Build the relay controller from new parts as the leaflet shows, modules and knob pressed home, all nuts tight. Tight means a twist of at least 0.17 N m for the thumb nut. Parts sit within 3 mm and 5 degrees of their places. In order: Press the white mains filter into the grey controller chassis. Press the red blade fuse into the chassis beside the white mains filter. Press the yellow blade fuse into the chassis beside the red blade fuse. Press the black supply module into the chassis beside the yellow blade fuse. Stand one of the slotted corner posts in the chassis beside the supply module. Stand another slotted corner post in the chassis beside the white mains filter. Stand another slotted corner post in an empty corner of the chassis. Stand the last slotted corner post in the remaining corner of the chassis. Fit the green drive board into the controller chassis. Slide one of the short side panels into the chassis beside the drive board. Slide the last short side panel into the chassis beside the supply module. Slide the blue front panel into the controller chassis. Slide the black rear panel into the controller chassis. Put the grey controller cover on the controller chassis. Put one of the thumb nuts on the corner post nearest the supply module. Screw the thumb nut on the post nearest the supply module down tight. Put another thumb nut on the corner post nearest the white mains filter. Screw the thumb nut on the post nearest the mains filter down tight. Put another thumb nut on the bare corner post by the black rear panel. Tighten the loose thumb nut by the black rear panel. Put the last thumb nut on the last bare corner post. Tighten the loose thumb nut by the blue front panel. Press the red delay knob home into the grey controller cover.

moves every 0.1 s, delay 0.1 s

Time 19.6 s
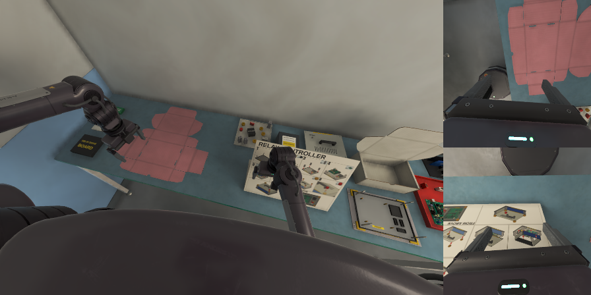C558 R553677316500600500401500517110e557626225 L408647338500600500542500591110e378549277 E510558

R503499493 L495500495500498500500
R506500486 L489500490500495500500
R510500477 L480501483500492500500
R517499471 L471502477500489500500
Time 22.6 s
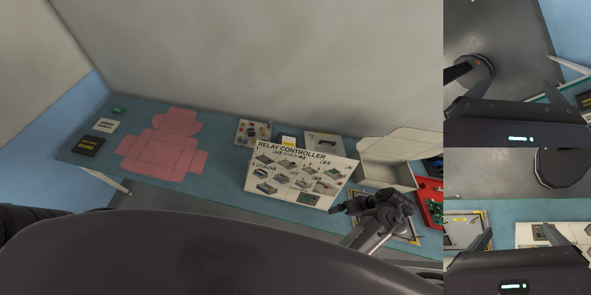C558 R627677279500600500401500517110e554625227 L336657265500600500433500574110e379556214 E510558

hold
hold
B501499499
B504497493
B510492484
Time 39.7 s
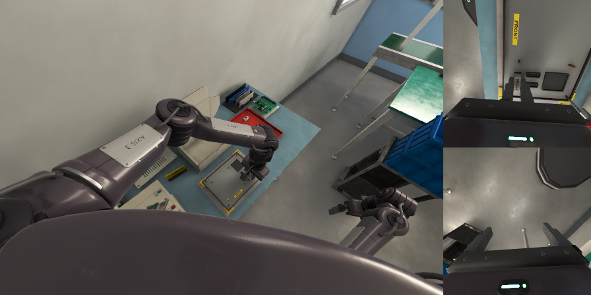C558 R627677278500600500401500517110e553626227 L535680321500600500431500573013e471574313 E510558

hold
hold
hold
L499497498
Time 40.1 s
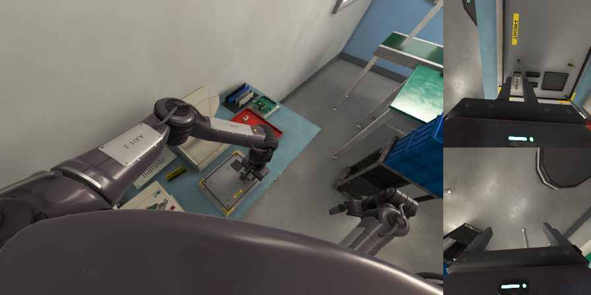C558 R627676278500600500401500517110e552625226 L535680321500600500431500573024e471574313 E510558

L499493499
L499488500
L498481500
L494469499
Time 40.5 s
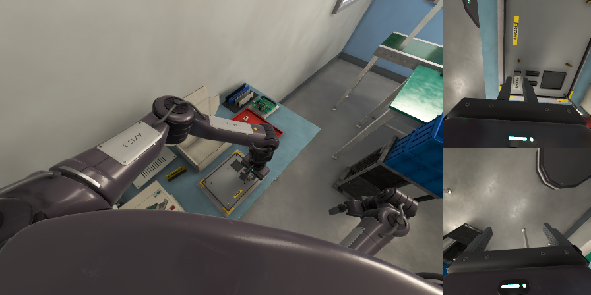C558 R627677278500600500401500517110e552625226 L535676320500600500431500573024e469572314 E510558

L486460499e483477511
L471461501500499500500e468475513
L455468501500498500500e454479513
L445475501500496500500
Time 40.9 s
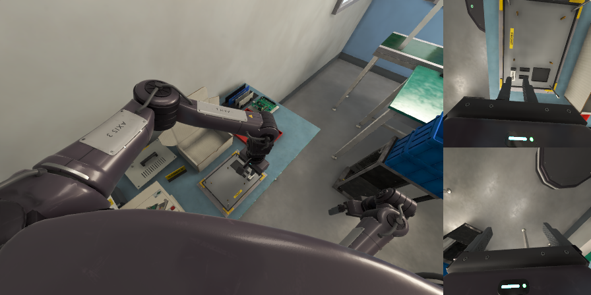C558 R626678278500600500401500517110e552626226 L525662321500600500431500572024e454563320 E510558

L442479502500493500500
L442481502500491499500
L441482501501491500500e442481493
L441482501501490500500e447472489
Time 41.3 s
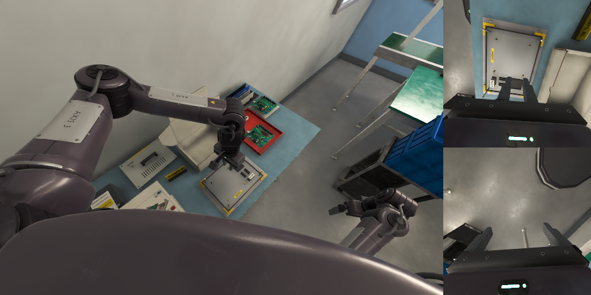C558 R627677278500600500401500517110e552625226 L501652322501600501423500564024e428556319 E510558

L441483500500490500500
L440485499500489500500
L439487499500488500500
L439489498501488500500
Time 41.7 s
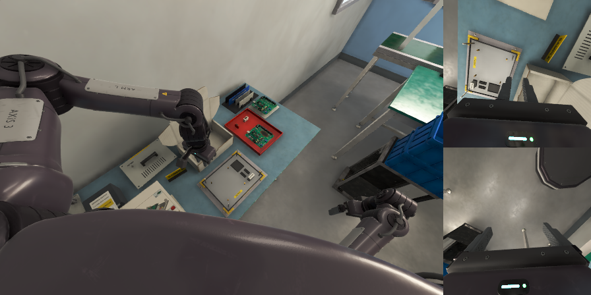C558 R627677278500600500401500517110e552625226 L475645322501600502414500550024e402550308 E510558

L439491497501488500500e451496457
L439493496501487500500e456496452
L440495494501487500500e459502447
L440497492500487500500e466506444
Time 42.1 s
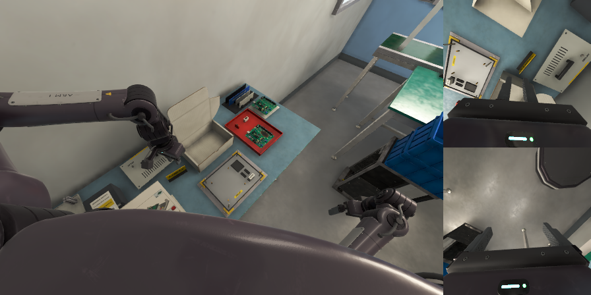C558 R627677278500600500401500517110e553625227 L448641321501600504406500533024e382549286 E510558

L439499491501487500500
L439501490501487500500
L440501489501486501500
L440503487501486501500
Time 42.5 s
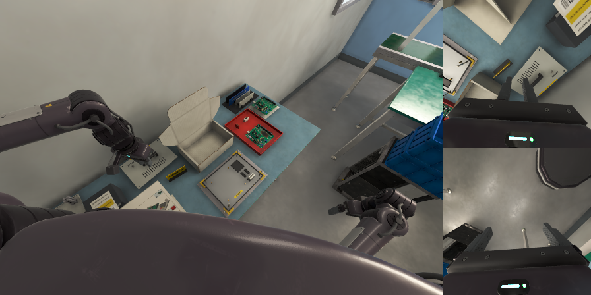C558 R627677278500600500401500517110e553625227 L421641318501600505401501513024e372552259 E510558

L441504486501487500516
L443505483501487500500e500505454
L444506479501487501500e503506458
L446508475501487501500e505503460
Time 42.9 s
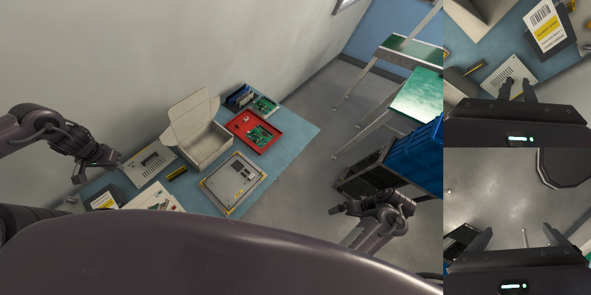C558 R627677278500600500401500517110e553626227 L395644311500600507400501493024e372554238 E510558

L448509471501488501500e507501461
L450510467501488501500e509501463
L451512465501488501500
L451512466501489501500
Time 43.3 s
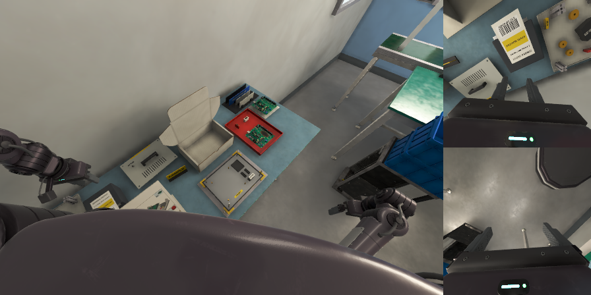C558 R627677278500600500401500517110e553625227 L372648298498600508403500474040e376554222 E510558

L451511467501489501500
L451511468501490501500e506501486
L450511468501491501500e504503491
L449510468501491500500e501501498
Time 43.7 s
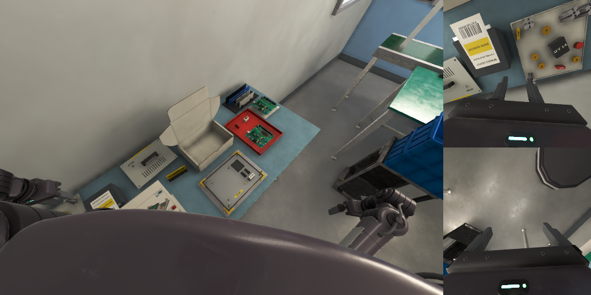C558 R627677279500600500401500517110e554626227 L349653284496600509409500459040e378554215 E510558

L450511469501492500500e499502503
L453516474500495501500e495506512
L458522480500497501500
L468526491
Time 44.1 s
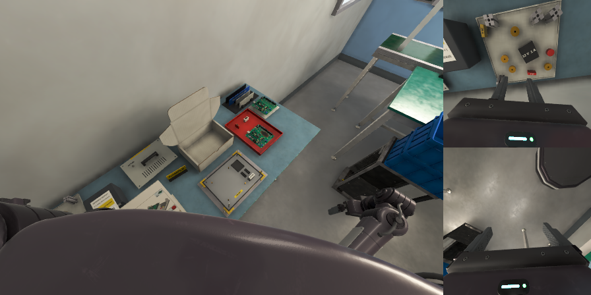C558 R627677279500600500401500517110e554626227 L327661272495599509413500450040e376557221 E510558

L479528499
L488522503
L495513502
L499505500
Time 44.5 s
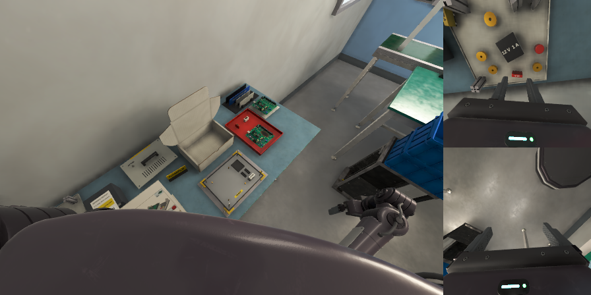C558 R628677278500600500401500517110e554625227 L319672271495599509414500450040e374561229 E510558

hold
hold
L501499500
hold
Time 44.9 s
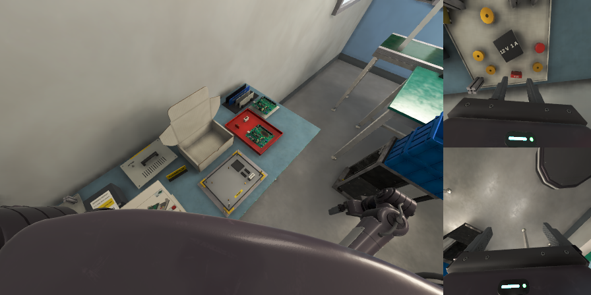C558 R628677278500600500401500517110e554625227 L318672271495599509414500449040e374561230 E510558

hold
L502499499
L503498499
hold
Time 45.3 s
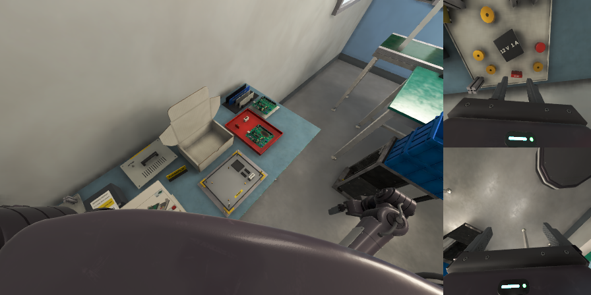C558 R628677278500600500401500517110e554625227 L319673271495599509414500450040e374561230 E510558

L501499499
hold
hold
L501503499500501500500
L500508500500502500500
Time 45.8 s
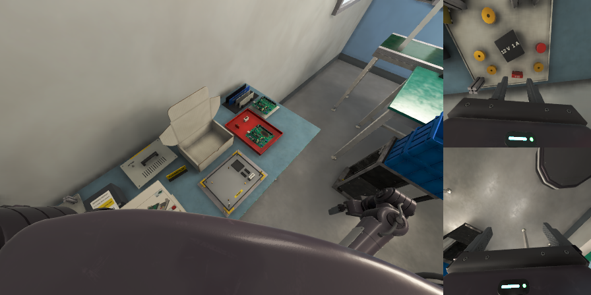C558 R628677278500600500401500517110e554625227 L319673272495599509414500450040e374562230 E510558

L500513501
L497514500500500501500e503519505
L498515500500500501500e507532501
L502514499e508531501
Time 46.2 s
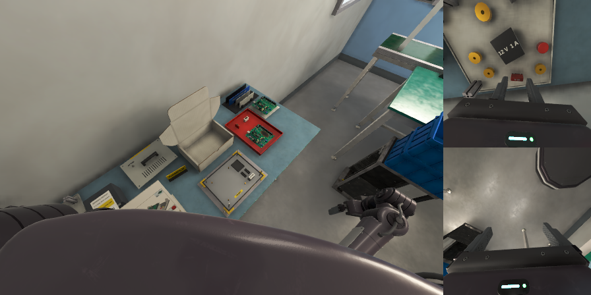C558 R627677278500600500401500517110e554625227 L318679272494599509413499451040e375570232 E510558

L503511500e505521504
Le502510503
L501500499500501500500
L501499499
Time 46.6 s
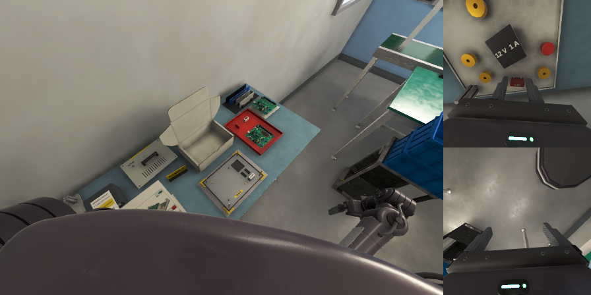C558 R628677278500600500401500517110e554625227 L319683272494599509413500451040e377575233 E510558

L501499499500500500461
hold
hold
hold
hold
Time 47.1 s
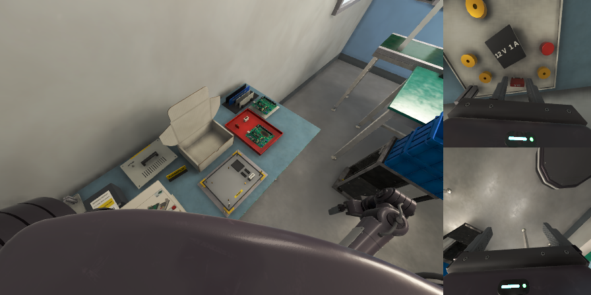C558 R628677278500600500401500517110e554625227 L319683272495599509413500452037e377575233 E510558

hold
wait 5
L501499498
hold
hold
